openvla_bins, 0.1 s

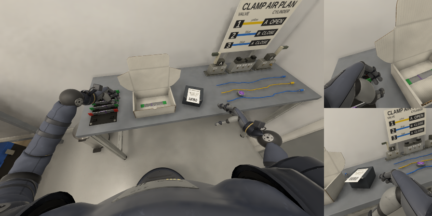R 314 35 599, -73 3 68, 33 -86 39, 96, tips 15 -12 123, 21 106 124, 4 106 125, -13 107 122, -28 104 102. L -257 -44 615, 45 43 78, 17 82 -55, 16, tips 15 -32 124, 23 -64 125, 6 -62 125, -10 -40 65, -21 -39 59. Camera 1435, 0 -58 -81

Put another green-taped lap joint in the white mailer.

128 128 128 128 128 128 255 128 128 128 128 128 128 128 128 128 128 128 128 128 128 128 119 129 132 129 129 127 47 128 129 128 128 128 128 128 128 128 128 128 128 128 128 128
